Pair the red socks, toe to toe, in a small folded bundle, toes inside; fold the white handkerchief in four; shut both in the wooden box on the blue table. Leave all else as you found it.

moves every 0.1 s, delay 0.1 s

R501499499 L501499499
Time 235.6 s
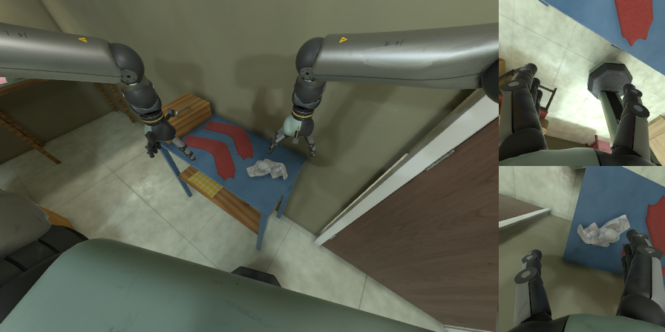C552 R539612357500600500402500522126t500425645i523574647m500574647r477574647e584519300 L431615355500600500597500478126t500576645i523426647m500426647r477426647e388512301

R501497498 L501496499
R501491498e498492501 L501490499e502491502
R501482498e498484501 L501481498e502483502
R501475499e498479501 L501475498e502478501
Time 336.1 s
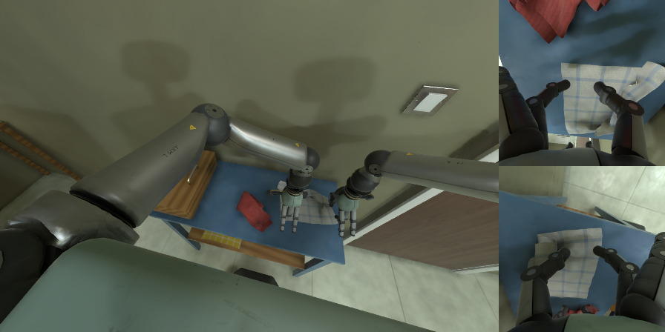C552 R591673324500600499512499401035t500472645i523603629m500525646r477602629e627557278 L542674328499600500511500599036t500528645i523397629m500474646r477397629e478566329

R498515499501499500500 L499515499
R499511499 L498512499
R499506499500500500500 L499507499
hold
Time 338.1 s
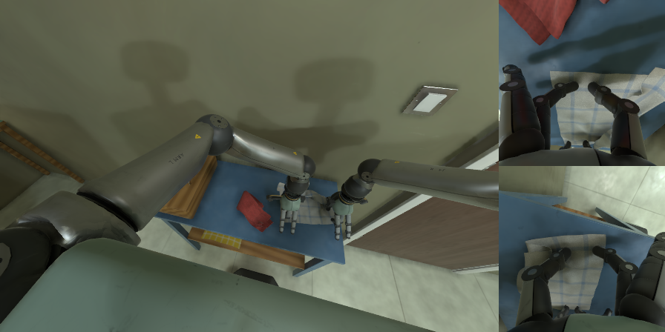C552 R591680325500600500513500401029t500476645i523603629m500523646r477602629e627560279 L542681329500600500509500600000t500512641i523407637m500497639r477404635e479570329

Rt500505500m500496500 Lt500509505i500489491m500487508r500493494
Rm500496500 Lt500506505m500490508
Rt500504500m500496500 L499500499t500504505m500493507
Rt500504500m500496500 Lt500502503m500499503
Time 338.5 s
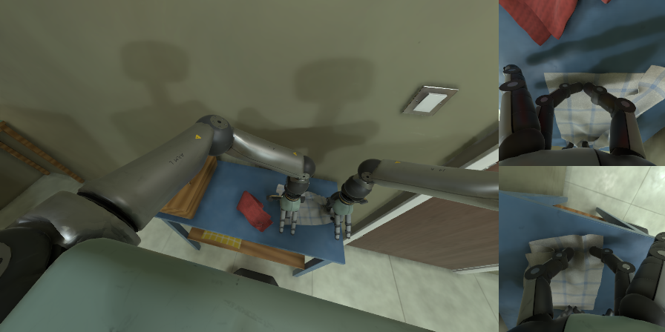C552 R591680325500600500513500401020t500480645i523603629m500518646r477602629e627560279 L542680328500600500509500600002t500512642i523402633m500492644r477400631e479570329

Rt500504500 Lt500500502m500500502
Rt500504501m500497501 Lt500499502m500502502
Rt500504501m500497501
Rt500504501m500496501 Lt500498502m500503501
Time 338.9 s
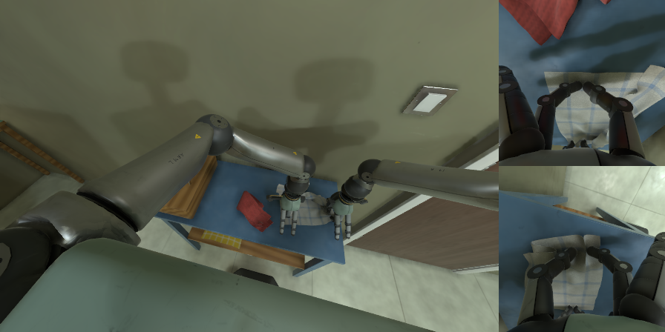C552 R591680325500600500513500401013t500484645i523603629m500514646r477602629e627560279 L542680329500600500509500600000t500510644i523399631m500494646r477398630e479570329

Rt500505500m500495500 Lt500497501m500504501
Rt500505500m500495500 Lt500497501
Rt500505500m500495500 Lm500501500
Rt500503500m500495500 Lt500490496i500500499m500515492r500501501
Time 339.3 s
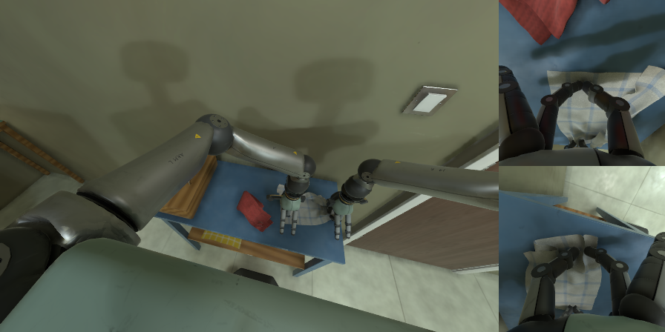C552 R591680325500600500513500401005t500488645i523603629m500510647r477602629e627560280 L542680329500600500509500600000t500509645i523399631m500496647r477398630e479570329

Rt500500499m500494500 Lt500481490i500503502m500528482r500504504
Rt500510496i500499501m500486494r500498502 Lt500476485i500506505m500537474r500507506
Rt500519490i500496504m500473484r500494505 Li500506504m500536474r500507506
R500500499t500526486i500494505m500466476 L498502498i500504503r500507505
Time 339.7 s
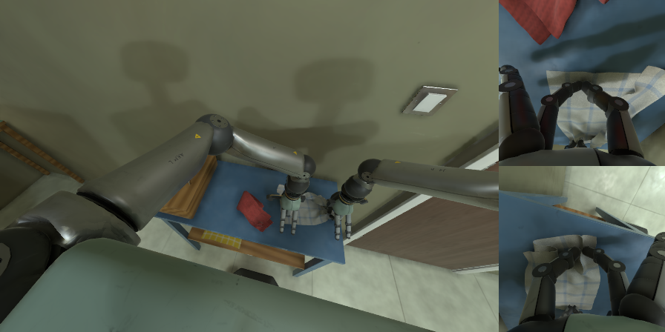C552 R591680325500600500513500401000t500489645i523602630m500507647r477602630e627560280 L542680329500600500509500600000t500507644i523406636m500496647r477402633e479570329

R500491499i500493506r500494505 L498492499i500503502m500536475r500507505
R500480499i500494505r500494505 L499482499i500501501
R498472499i500494505r500493505 L499474499r500507504
R498472498i500494505r500493505 L498473498
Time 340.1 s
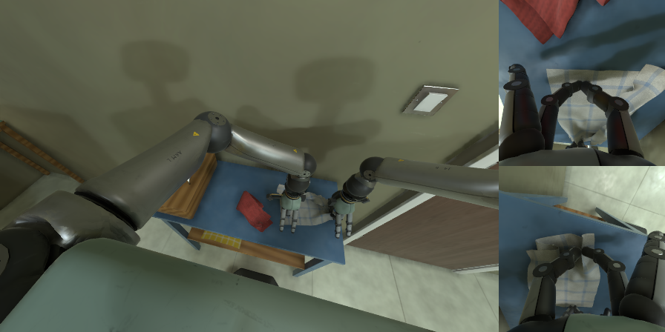C552 R591675324500600500513500401000t500490645i523595636m500507646r477595636e628556277 L542675328500600500510500600000t500506644i523412640m500496647r477410639e476566329

R498483499 L498483499r500505503
Ri500497502r500495503 Lm500535475r500505503
Lr500505503
Rr500496502 Li500501500r500503502
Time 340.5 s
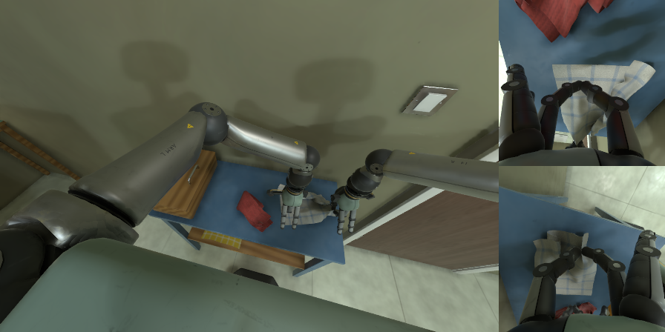C552 R591669325500600500513500401000t500490645i523588641m500507646r477587641e629554277 L542670328500600500510500600000t500506644i523411640m500496647r477416643e476564331

Ri500501499r500496502 Lt500481489i500503502m500530479r500504502
Rr500496502 Lt500488493i500506504m500522487r500505503
Rr500496502 Lt500494496i500507504m500512493r500506503
Lt500501499i500503502m500503498r500503501
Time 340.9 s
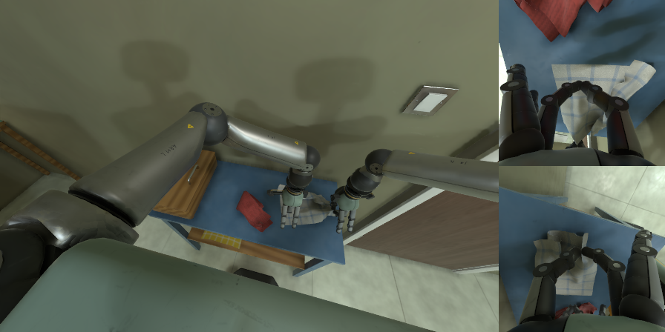C552 R591669324500600500513500401000t500490645i523585643m500507646r477583643e629554277 L542670328500600500510500600000t500507644i523414642m500496647r477421646e476564330

Rr500497501 Li500496497m500502498r500494497
Li500493495r500492495
Rr500498501 Lt500499499i500491494r500491495
Rr500498501 Li500490493m500503499r500493495
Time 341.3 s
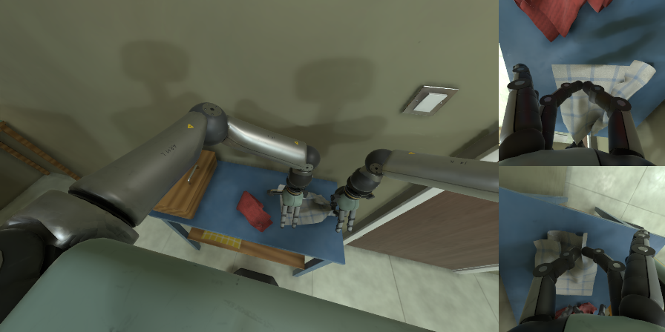C552 R591669324500600500513500401000t500490645i523584643m500507646r477579644e629554276 L542670328500600500510500600000t500509644i523415643m500495646r477418644e476564330

Lr500494496
Li500494496r500496497
Lr500497498
hold
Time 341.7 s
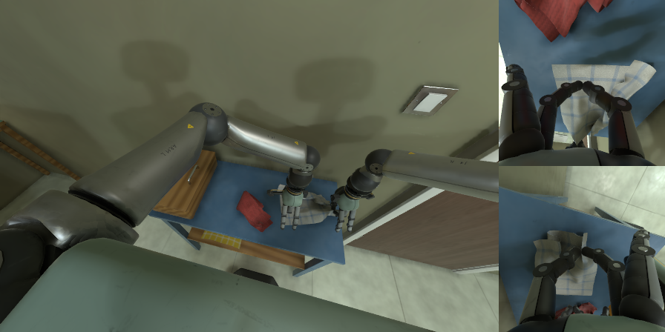C552 R591669324500600500513500401000t500490645i523584643m500507646r477578645e629554277 L542670328500600500510500600000t500510644i523407637m500495646r477411639e476564330

hold
hold
hold
Lr500499500
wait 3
Lt500498500
Lm500504499r500499499
hold
Lr500500499
Lr500501500
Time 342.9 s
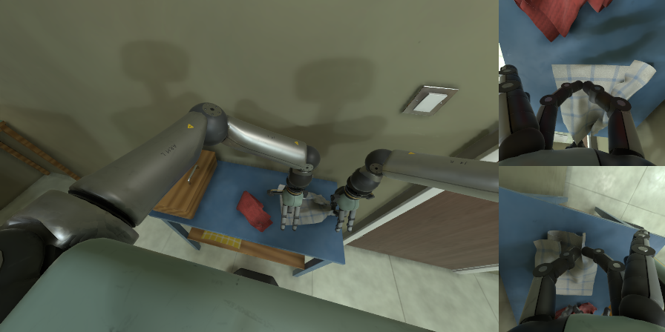C552 R591669324500600500513500401000t500490645i523584643m500507646r477578645e629554277 L542670328500600500510500600000t500510644i523405635m500495647r477409638e476564330

hold
Lt500497499
hold
hold
Lt500498499
hold
hold
hold
hold
hold
hold
hold
hold
hold
hold
hold
hold
hold
hold
Lm500503498
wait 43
L499500498t500499499m500503499r500499500
L499502497500499500500t500506500i500498498m500495500r500495497
L500503496t500516501i500494495m500483501r500492494
L500503496501499500500t500521501i500493494m500477501r500490492
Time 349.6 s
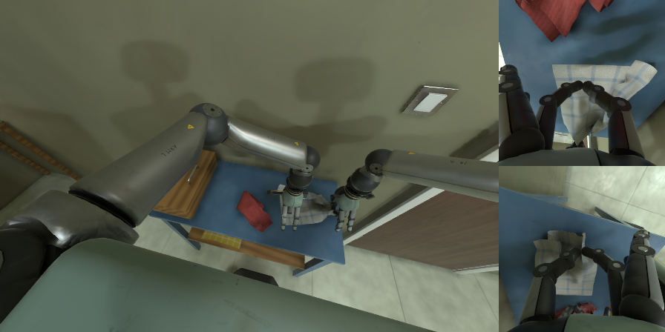C552 R591669324500600500513500401000t500490645i523584643m500507646r477578645e629554277 L542671328500600500509500600001t500511644i523404635m500493646r477407637e476564330

L500502496501498500500r500492493
L499502496t500510500r500495496
L499503496t500504500
L500503496500499500500t500501500m500499500
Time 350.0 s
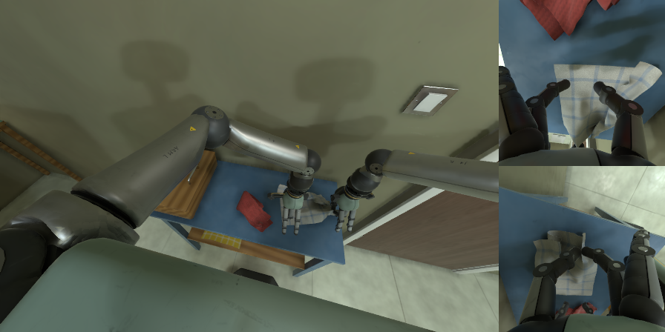C552 R591669324500600500513500401000t500490645i523584643m500507646r477578645e629554277 L542672326500600500507500600040t500529645i523398630m500472647r477398629e477566330

L500503496500498500500
L500503496
L499503496501499499500t500499500m500501500
L499503496m500501499
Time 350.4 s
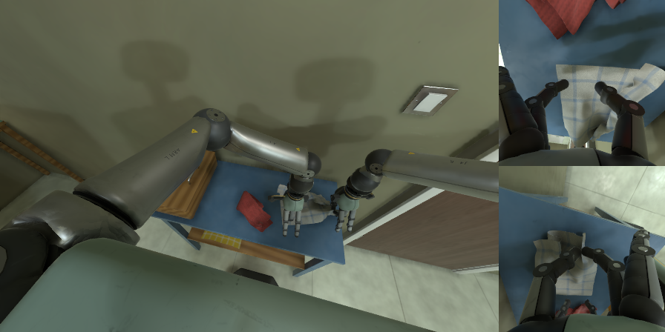C552 R591669324500600500513500401000t500490645i523584643m500507646r477578645e629554277 L543674325500600500505500600041t500530645i523398629m500472647r477398629e478567329

L499503496500499500500
L500504496500499500500
L500507497500499500500
L499509498
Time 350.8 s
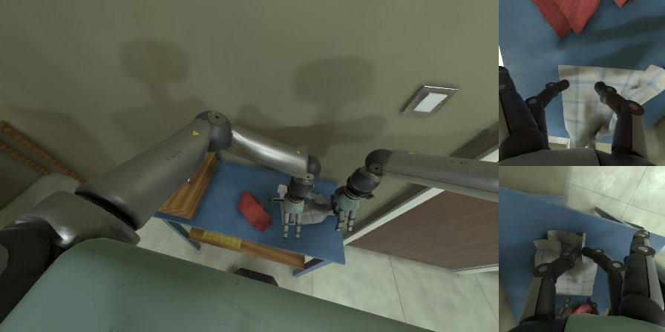C552 R591669324500600500513500401000t500490645i523584643m500507646r477578645e629554277 L543676323500600501504499600039t500529645i523398629m500473646r477398629e478569329

L499511498
L499512499
L499507499
hold
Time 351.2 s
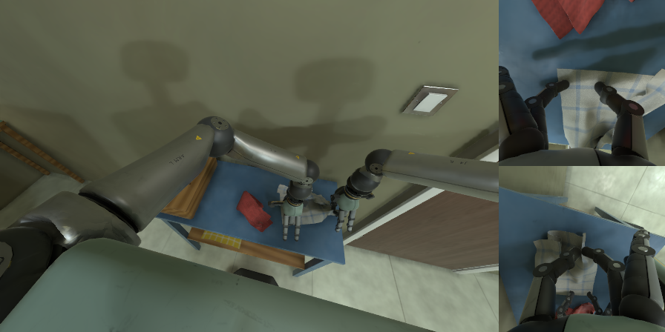C552 R591669325500600500513500401000t500490645i523584643m500507646r477578645e629555277 L543680323500600501503499600039t500529645i523398629m500472646r477398629e479571328

Lt500499500
Lt500496499i500502502m500505499r500502502
Lt500493498i500506505m500510498r500506505
Lr500506505
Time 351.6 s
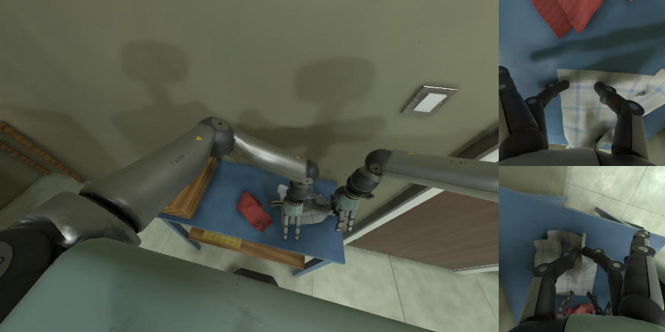C552 R591669325500600500513500401000t500490645i523584643m500507646r477578645e629555277 L543680324500600501503499600033t500527644i523399631m500476645r477399631e479571328

L498501498i500506505r500506505
L498500498t500497501i500506505m500501501r500506505
Li500506505m500498501r500507505
Lt500500501i500502501r500504503
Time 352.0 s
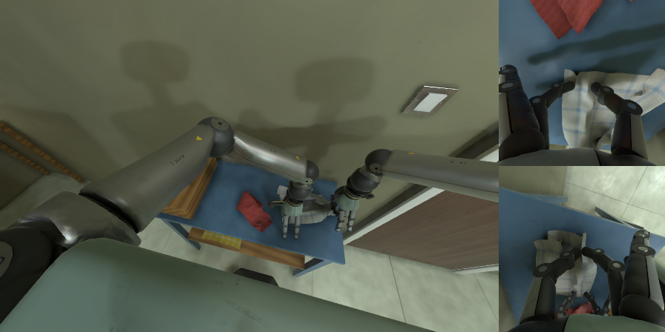C552 R591669324500600500513500401000t500490645i523584643m500507646r477578645e629555277 L543680323500600501503499600024t500523644i523407637m500481645r477407637e479571328

Lt500500501i500498498m500498501r500501500
Li500496497m500498501
Li500498498r500497497
Li500498498m500498501r500495497
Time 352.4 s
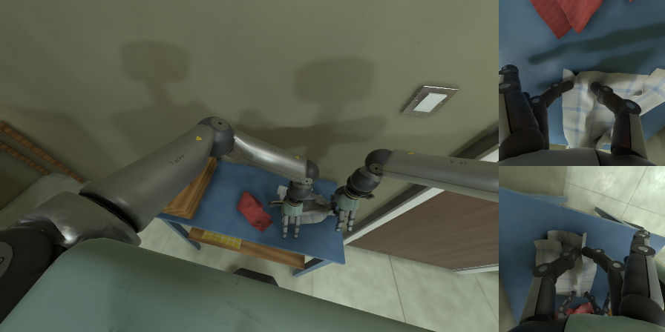C552 R591669325500600500513500401000t500490645i523584643m500507646r477578645e629555277 L543680323500600501503499600025t500523644i523405635m500480645r477408637e479571328

Li500498498r500495496
Li500496497r500496497
Lr500497497
Li500497498r500495496
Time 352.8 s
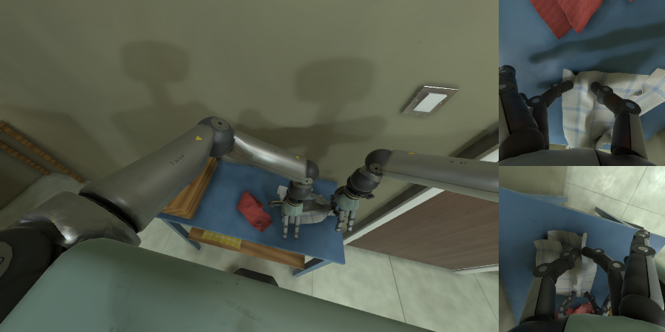C552 R591669325500600500513500401000t500490645i523584643m500507646r477578645e629555277 L543680323500600501503499600026t500523644i523402633m500479645r477405636e479571328

Lt500494499i500499500m500508498
Lt500486496i500504503m500520493r500498498
Lt500477491m500532485r500503502
Lt500478490i500506504m500529485r500506505
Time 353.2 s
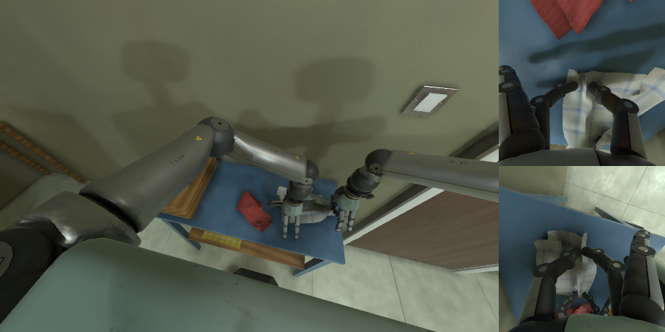C552 R591669324500600500513500401000t500490645i523584643m500507646r477578645e629555277 L543680323500600501503499600000t500513642i523406636m500495640r477403634e479571328

L499492499t500482492i500503502m500521489r500506505
L499481499t500482492i500501501r500507505
L499474499
L499473499t500481491i500499499m500522488
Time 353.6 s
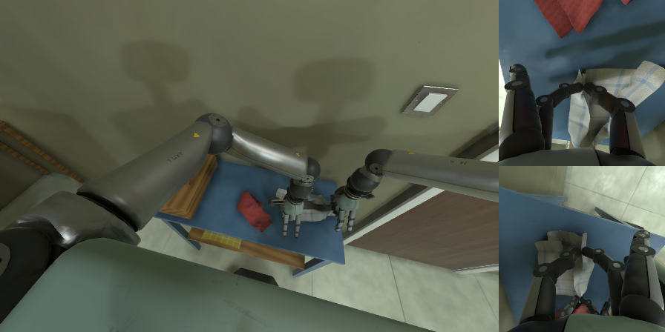C552 R591669324500600500513500401000t500490645i523584643m500507646r477578645e629554277 L543674323500600501503499600000t500512642i523411640m500495641r477410639e478568329

L499480499m500523487r500504502
L498491500t500480490r500504502
Li500503502r500505503
Li500504502r500505503
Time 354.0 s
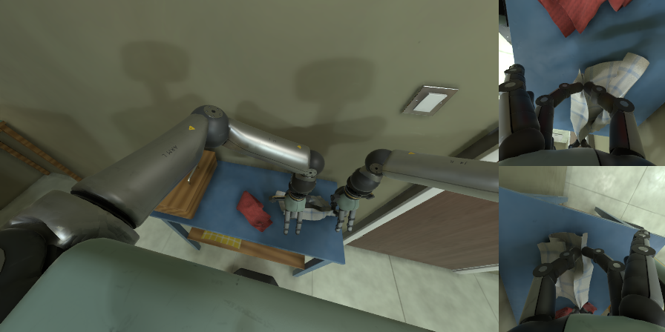C552 R591669324500600500513500401000t500490645i523585643m500507646r477578645e629554277 L543669323500600501503499600000t500512643i523412640m500495641r477415642e477565330

Lm500524486
Lt500480490r500502501
Li500503502
Li500504502
Lr500501500
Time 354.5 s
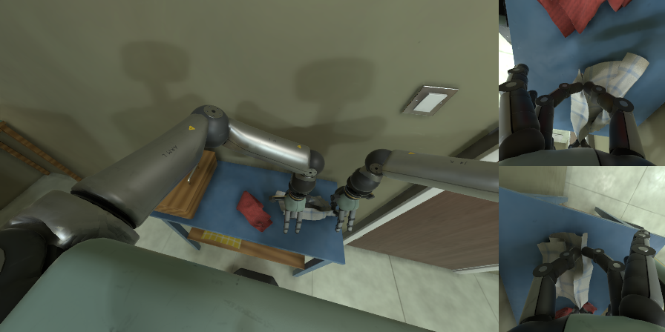C552 R591669324500600500513500401000t500490645i523585643m500507646r477578645e629554277 L543669323500600501503499600000t500511643i523417643m500495642r477418644e477565330

Lt500480489i500501500m500525486
Li500501500r500502500
L499504499t500479489i500502501r500503501
L499512499i500503501
L499519499
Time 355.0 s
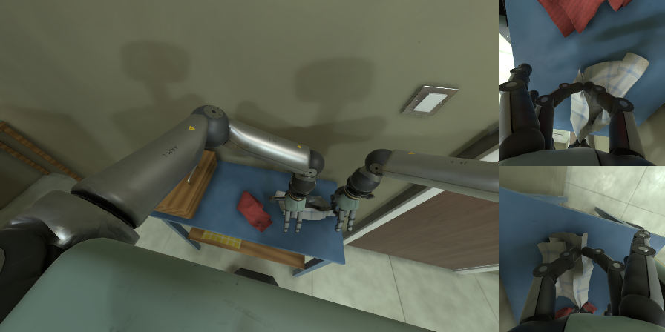C552 R591669324500600500513500401000t500490645i523585643m500507646r477578645e629554277 L543670323500600501503499600000t500511643i523420644m500495642r477421644e477566330

L499522499m500525485
L499518500t500480490i500498499m500523487r500499499
L499508499t500489495i500489495m500513495r500489495
L499502499t500499500i500481489m500498502r500481489
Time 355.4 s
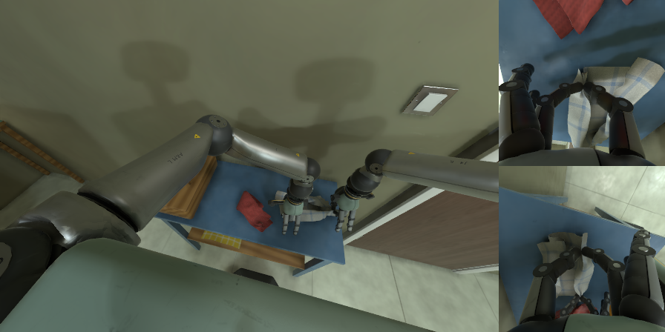C552 R591669324500600500513500401000t500490645i523585643m500507646r477578645e629554277 L543679323500600501503499600000t500511644i523421645m500495642r477422645e478571328

Lt500504501i500478485m500492504r500478485
Lt500504501m500490504
Lt500502501m500495503
Lt500497501m500502501
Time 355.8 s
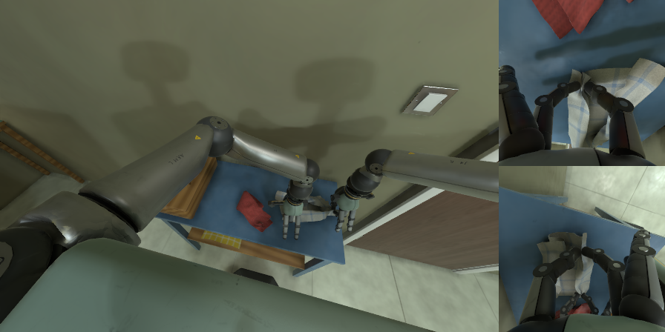C552 R591669324500600500513500401000t500490645i523585643m500507646r477578645e629554277 L543679323500600501503499600009t500514644i523399631m500487646r477399631e478571328

Lm500505500
Lt500495500m500506500
Lt500495500m500506500
Lt500495500m500505500
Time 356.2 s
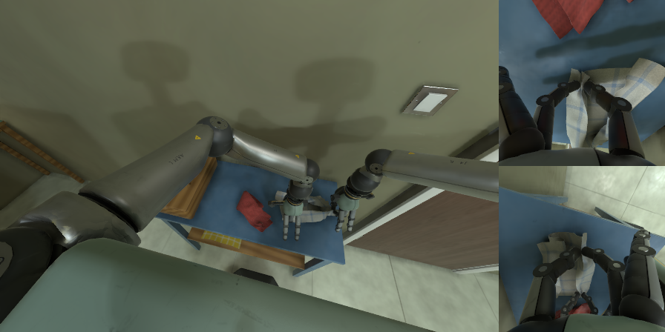C552 R591669324500600500513500401000t500490645i523585643m500507646r477578645e629554277 L543679323500600501503499600001t500511645i523397629m500492647r477398629e478571328

Lt500495500m500506500
Lt500493499m500507499
Lt500494497m500509496
Lt500484492i500504504m500524487r500502502
Lt500475486i500506505m500536477r500505504
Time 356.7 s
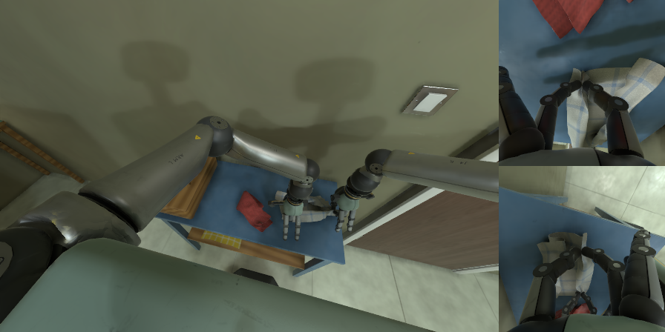C552 R591669324500600500513500401000t500490645i523585643m500507646r477578645e629555277 L543679323500600501503499600000t500510646i523398629m500492648r477398629e478571328

Lt500472483i500506505m500540472r500506505
L499498499i500506505r500506505
L499491499i500506505r500506505
L499482499i500507505r500507505
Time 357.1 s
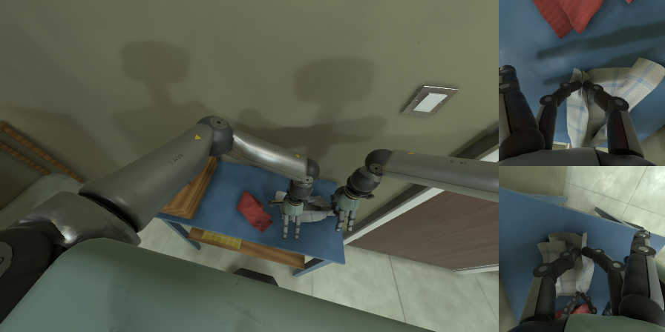C552 R591669324500600500513500401000t500490645i523585643m500507646r477578645e629554277 L543677323500600501503499600000t500510646i523405636m500493648r477405635e478570328

L499477499i500506504r500507504
L499477499r500507504e499484503
L499485499i500505503r500507504
Li500505503r500506504
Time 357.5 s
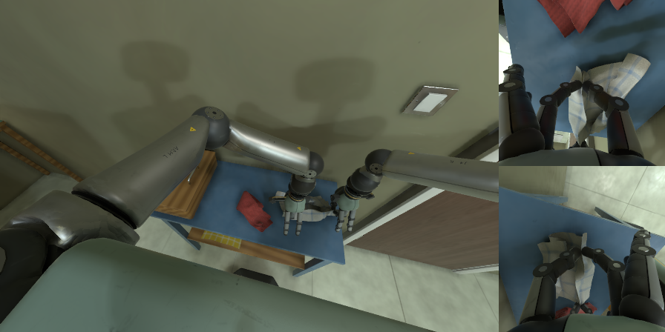C552 R591669324500600500513500401000t500490645i523585643m500507646r477578645e629555277 L543669323500600501503499600000t500510646i523411640m500493648r477413640e477565330

Li500505503r500506503
Lr500506503
Li500503501r500506503
hold
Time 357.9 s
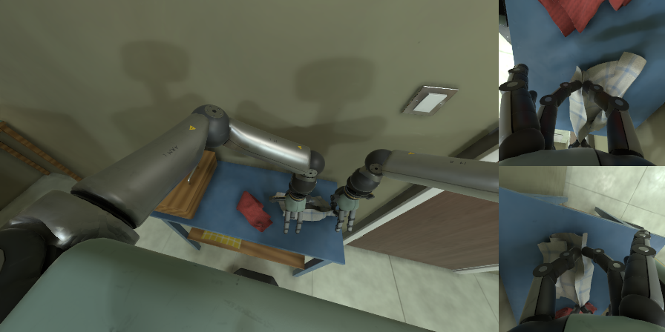C552 R591669324500600500513500401000t500490645i523585643m500507646r477578645e629555277 L543669323500600501503499600000t500510646i523417643m500493648r477420644e477565330

Li500502501
Li500504502
hold
hold
hold
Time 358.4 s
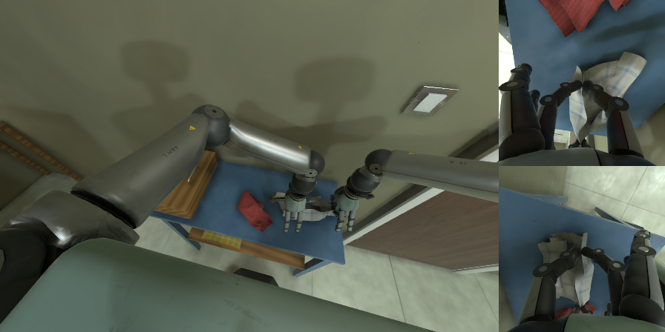C552 R591669324500600500513500401000t500490645i523585643m500507646r477578645e629555277 L543669323500600501503499600000t500510646i523421645m500493648r477422645e477565330

Li500501500
hold
R499498499 L498498499
R498495497500501500500 L498495499
R497491495500502500500 L497491498500501500500
R496487493500503500500 L496487496500502500500
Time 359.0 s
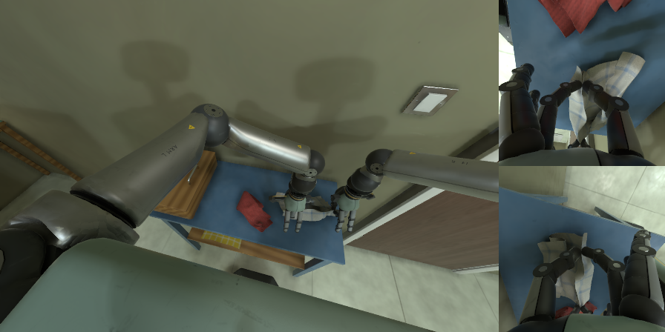C552 R590668323500600500512500401000t500490645i523585643m500507646r477578645e629554276 L543667323500600501504499600000t500510646i523422645m500493648r477422645e477563330

R496483491500504500500 L496484495500502500500
R494480488500505500500 L495481494500503500500
R494477485500506499500 L494476493500504500500e496483503
R493473484500506499500 L493473492500504500500e498472503
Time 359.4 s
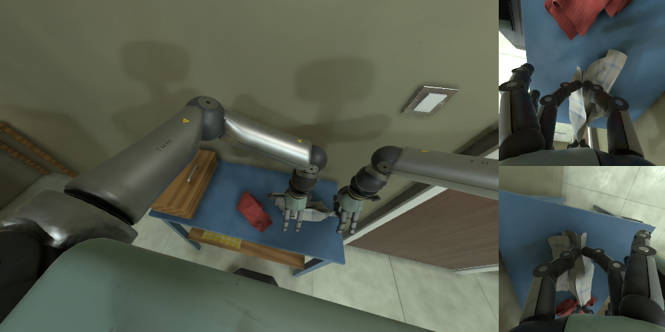C552 R589659319500600500504500400000t500490645i523585642m500507646r477578645e632550272 L541659320500600501508499600000t500510646i523422645m500493648r477422645e474558331

R492470482500507500500 L493470491500504500500e497467502
R491469481500507500500 L492469489499504500500e498465499
R492470480500507500500 L492470488499504500500e496469499
R491470481499507500500 L492470488500504500500
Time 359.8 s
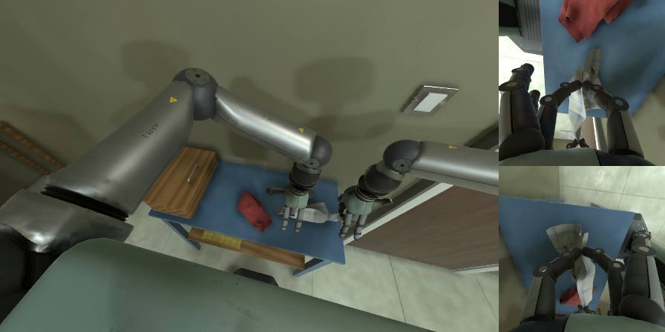C552 R586646311500600501494501400000t500490645i523585642m500507646r477578645e635544266 L538646316500600500514500599000t500510646i523422645m500493648r477422645e473543332

R491471481499507500500e503484491 L492471488500503500500
R491471481500506500500e501478490 L492471487500503500500e496471496
R492471480500506500500e501479489 L492471487499503500500e497468494
R492474481499505500500e501483491 L493473487500503501500
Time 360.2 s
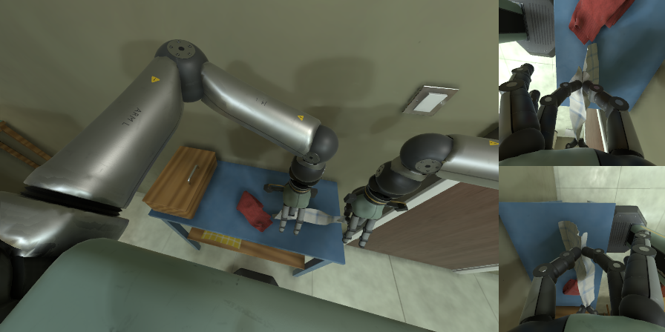C552 R583634303500600501484501401000t500490645i523585642m500507646r477578645e637536261 L535634311501600500519500598000t500510646i523422645m500493648r477422645e470532330

R493478484499504500500e499484493 L494478488500503500500
R494481487499504500500e498483494 L495482491
R495485490500503500500e499487494 L495485493500501500500
R496489492500502500500 L496489494
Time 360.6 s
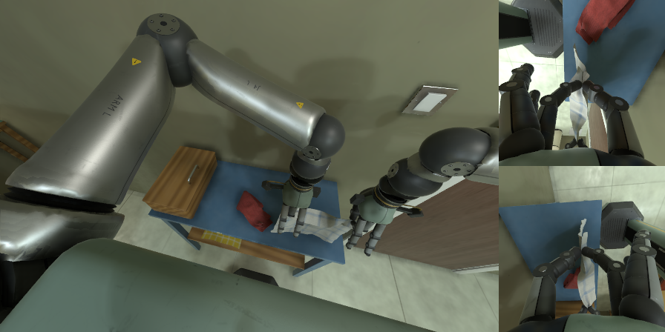C552 R581626297500600500479500402000t500490645i523585642m500507646r477578645e637530258 L533626307501600500522499598000t500510646i523422645m500493648r477422645e468526329

R497492494 L497492496500501500500
R498495497499501500500
hold
R499499500500500500500
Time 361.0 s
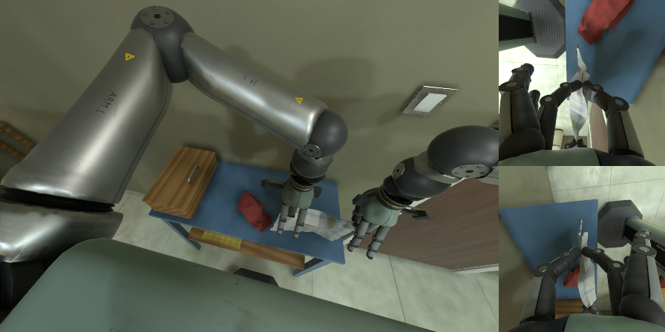C552 R580624296500600500477500403000t500490645i523585642m500507646r477578645e637529257 L533624307500600501523499597000t500510646i523422645m500493648r477422645e468525329

hold
hold
hold
hold
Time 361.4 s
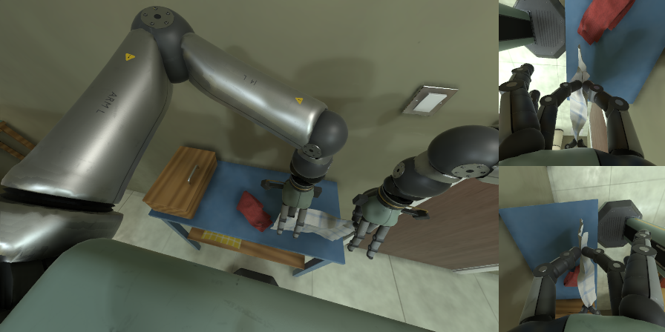C552 R580624296500600500477500403000t500490645i523585642m500507646r477578645e637529257 L533624307500600500523500597000t500510646i523422645m500493648r477422645e468525329

hold
hold
hold
hold
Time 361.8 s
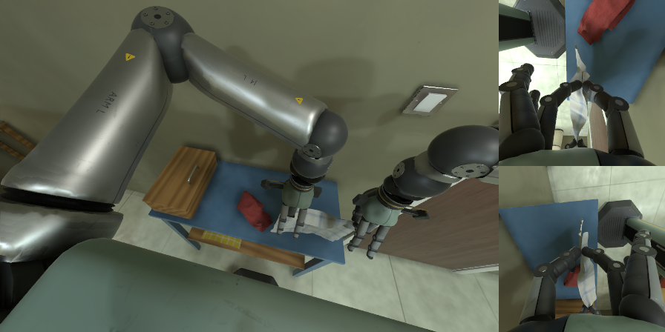C552 R580624296500600500477500403000t500490645i523585642m500507646r477578645e637529257 L533624307500600500523500597000t500510646i523422645m500493648r477422645e468525329

hold
hold
hold
hold
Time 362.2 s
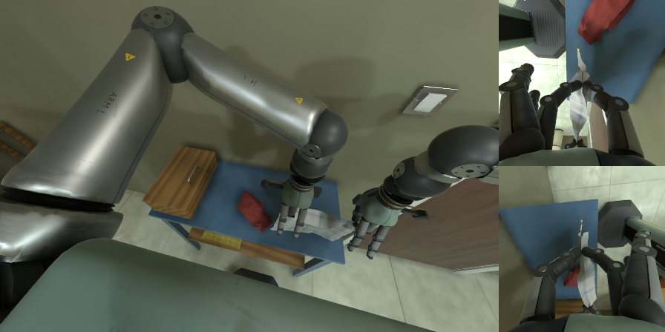C552 R580624296500600500477500403000t500490645i523585642m500507646r477578645e637529257 L533624307500600500523500597000t500510646i523422645m500493648r477422645e468525329

hold
hold
hold
hold
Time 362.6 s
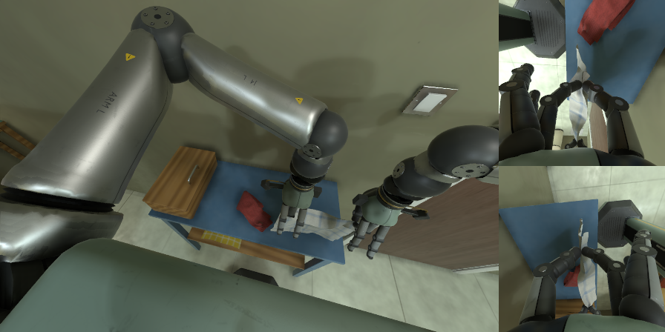C552 R580624296500600500477500403000t500490645i523586642m500507646r477578645e637529257 L533624307500600500523500597000t500510646i523422645m500493648r477422645e468525329

hold
hold
hold
hold
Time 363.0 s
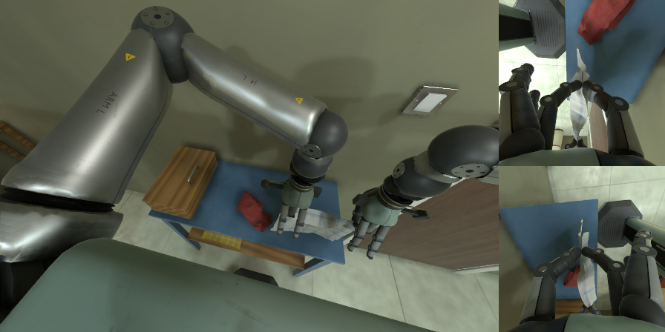C552 R580624296500600500477500403000t500490645i523586642m500507646r477578645e637529257 L533624307500600500523500597000t500510646i523422645m500493648r477422645e468525329

hold
hold
hold
hold
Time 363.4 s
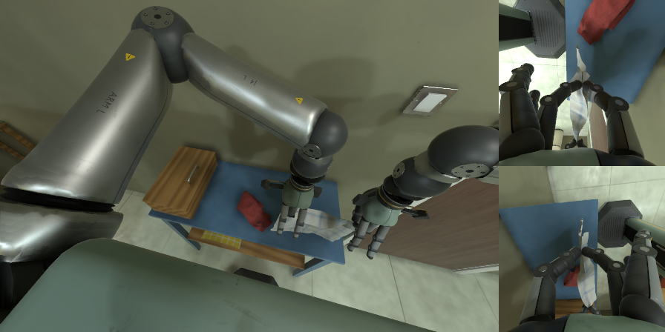C552 R580624296500600500477500403000t500490645i523586642m500507646r477578645e637529257 L533624307500600500523500597000t500510646i523422645m500493648r477422645e468525329

hold
hold
hold
hold
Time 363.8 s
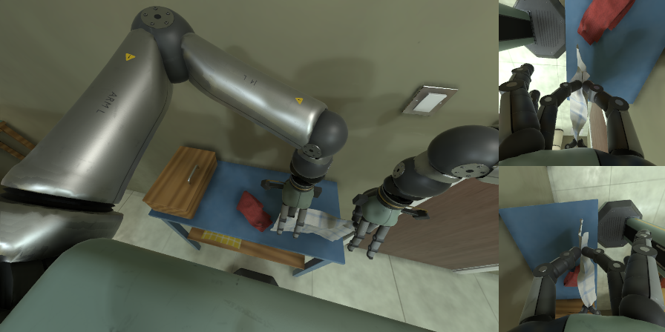C552 R580624296500600500477500403000t500490645i523586642m500507646r477578645e637529257 L533624307500600500523500597000t500510646i523422645m500493648r477422645e468525329

hold
hold
hold
hold
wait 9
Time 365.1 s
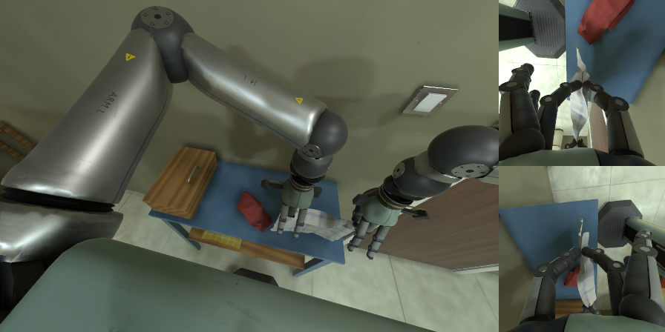C552 R580624296500600500477500403000t500490645i523586642m500507646r477578645e637529257 L533624307500600500523500597000t500510646i523422645m500493648r477422645e468525329

hold
hold
hold
hold
